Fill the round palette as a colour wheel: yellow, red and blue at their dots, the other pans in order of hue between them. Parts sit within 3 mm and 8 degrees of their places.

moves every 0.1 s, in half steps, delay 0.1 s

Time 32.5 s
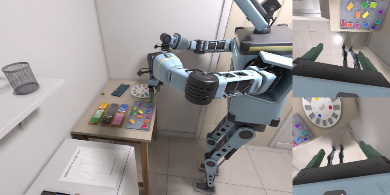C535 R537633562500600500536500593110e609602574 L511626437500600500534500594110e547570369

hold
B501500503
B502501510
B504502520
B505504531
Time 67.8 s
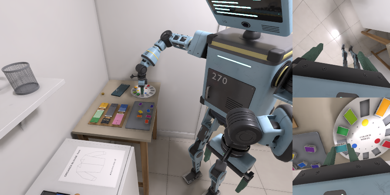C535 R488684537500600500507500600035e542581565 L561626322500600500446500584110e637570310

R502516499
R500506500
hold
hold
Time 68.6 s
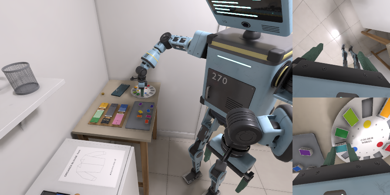C535 R489689537500600500507500600035e541584564 L561626322500600500446500584110e637570310

R500512500
hold
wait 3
R499500498
hold
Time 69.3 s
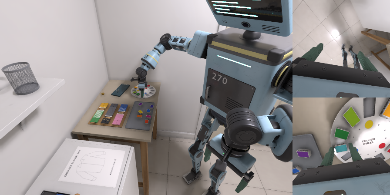C535 R489691537500600500507500600046e541586564 L561626322500600500446500584110e637570310

hold
hold
R500480500
R503464496500500500504
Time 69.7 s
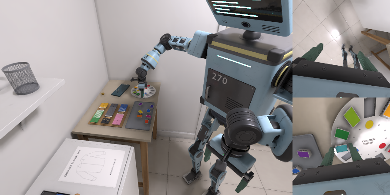C535 R489691537500600500507500600046e541586564 L561626322500600500446500584110e637570310

R504464473
R508476443
R509482416
R510486401
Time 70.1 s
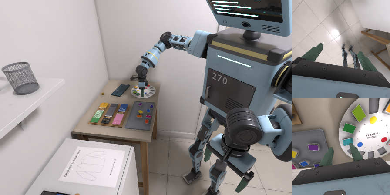C535 R490684529500600500507500600050e541583564 L561626322500600500446500584110e637570310

R510488397
R512492398500502500500
R511494396e473550467
R511496396e468552458
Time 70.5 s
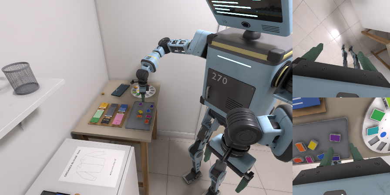C535 R492682506500600500508500600050e538592560 L561626322500600500446500584110e637570310

R511498396e469556451
R513502395
R511504394
R512508398
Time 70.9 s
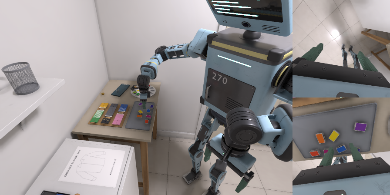C535 R494681483500600500508500600050e531604550 L561626322500600500446500584110e637570310

R512510398500502500500
R512512400
R510514415
R507514437
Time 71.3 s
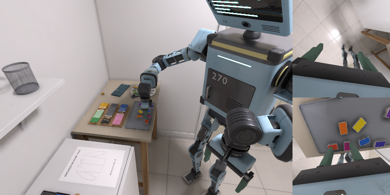C535 R497684461500600500508500600050e525617534 L561626322500600500446500584110e637570310

R504510466
hold
hold
hold
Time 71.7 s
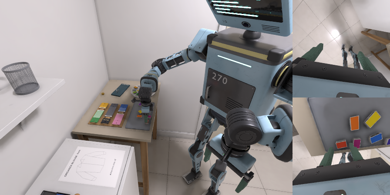C535 R498685455500600500509500600050e524621526 L561626322500600500446500584110e637570310

hold
hold
R500514500
R502528499
R502532499
